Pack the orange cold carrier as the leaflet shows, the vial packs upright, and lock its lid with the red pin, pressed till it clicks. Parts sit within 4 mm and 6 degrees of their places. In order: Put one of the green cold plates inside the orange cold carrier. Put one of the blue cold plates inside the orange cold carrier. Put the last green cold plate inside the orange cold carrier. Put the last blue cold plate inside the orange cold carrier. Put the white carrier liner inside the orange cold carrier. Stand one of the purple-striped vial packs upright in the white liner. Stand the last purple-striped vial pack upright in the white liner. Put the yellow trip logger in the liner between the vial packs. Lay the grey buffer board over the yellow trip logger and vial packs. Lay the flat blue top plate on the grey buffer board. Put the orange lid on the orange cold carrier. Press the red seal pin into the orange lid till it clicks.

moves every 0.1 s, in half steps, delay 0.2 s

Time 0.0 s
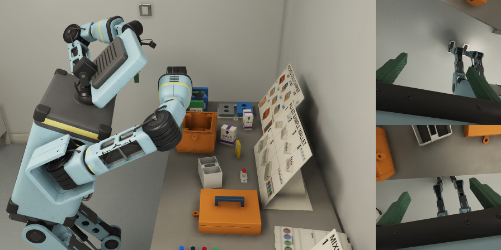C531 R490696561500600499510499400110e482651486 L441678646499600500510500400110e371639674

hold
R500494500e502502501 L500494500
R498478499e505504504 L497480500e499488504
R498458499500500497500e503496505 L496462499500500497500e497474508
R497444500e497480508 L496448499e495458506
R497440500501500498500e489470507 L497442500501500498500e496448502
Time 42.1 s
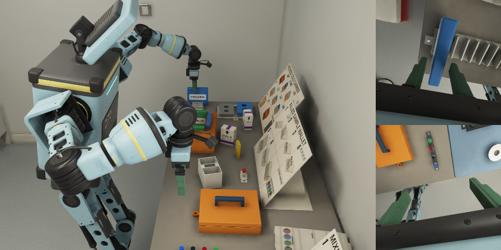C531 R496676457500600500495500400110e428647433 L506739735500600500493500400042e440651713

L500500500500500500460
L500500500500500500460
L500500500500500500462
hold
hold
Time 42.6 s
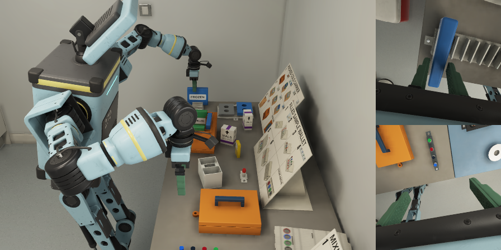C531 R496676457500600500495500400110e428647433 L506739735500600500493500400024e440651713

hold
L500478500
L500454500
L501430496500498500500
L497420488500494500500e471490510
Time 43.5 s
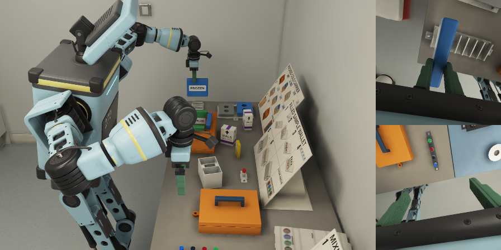C531 R496676457500600500495500400110e428647433 L506724733500600500497500400022e433649715

L494460401497456500500
L494460401497456500500
L496460402500456500500
L494460401500456500500
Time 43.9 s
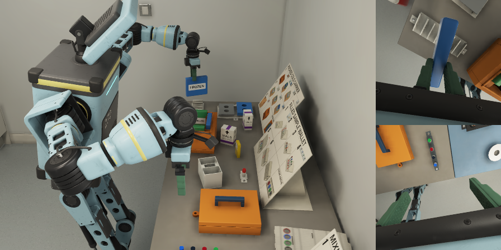C531 R496676457500600500495500400110e428647433 L505713712500600500529500404022e429648716

L495458399497456500500
L495460399497456500500
L494462401498454499500e526460483
L495462399500454500500e530458478
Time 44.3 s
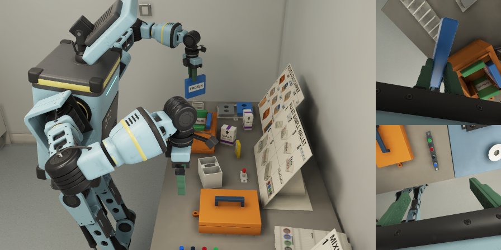C531 R496676457500600500495500400110e428647433 L504704691500600500558501419022e431642714

L494472398500454500500e536452470
L495482394498454499500
L495492394498452499500
L496504395499452502500
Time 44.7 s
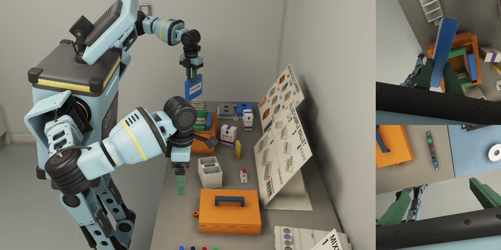C531 R496676457500600500495500400110e428647433 L503697672500600501579501439022e438632709

L497520401499456502500
L497534413498462499500
L497536436498470499500
L498528460498480499500
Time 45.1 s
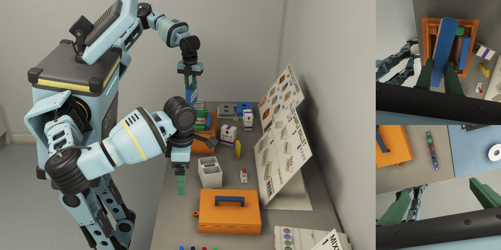C531 R496676457500600500495500400110e428647433 L501698648499600501596501473022e448621698

L501514483
L499506494
hold
hold
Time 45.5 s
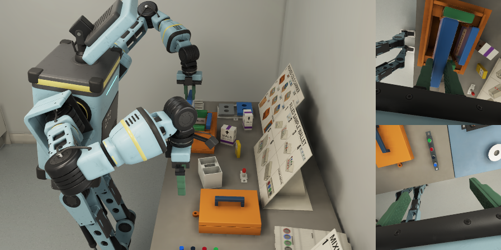C531 R496676457500600500495500400110e428647433 L501704638500600500599500488022e454619692

L486502502502500501500e495506509
L471508505
L471516505503500500500
L479518504
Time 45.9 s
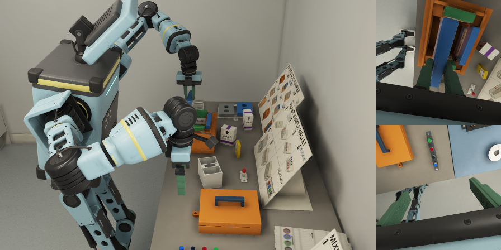C531 R497676457500600500495500400110e428647433 L499704638500600500599500488022e454619693

L489524501
L497528500
L500528500
L500528500
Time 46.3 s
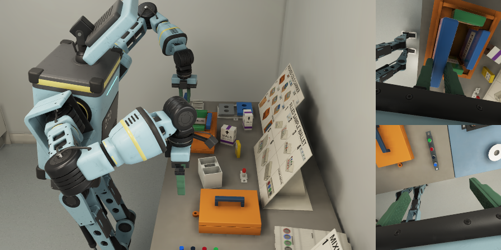C531 R496676457500600500495500400110e428647433 L495708639500600501599500488022e453621694

L498534499
L500544500
L500556500
L500562500
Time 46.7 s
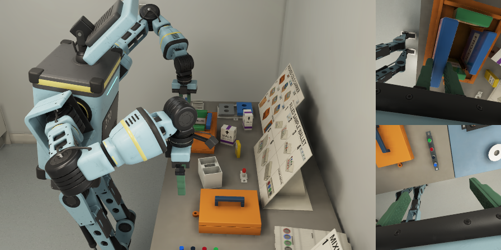C531 R496676457500600500495500400110e428647433 L495715638500600501599500488022e456623693

L500560500
L500552500
L500538500
L500524500
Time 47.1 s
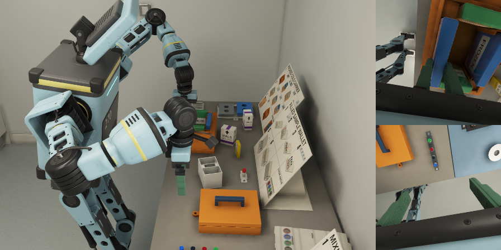C531 R496676457500600500495500400110e428647433 L495728639500600501599501488022e462627691

L500510500
L500502500
hold
hold
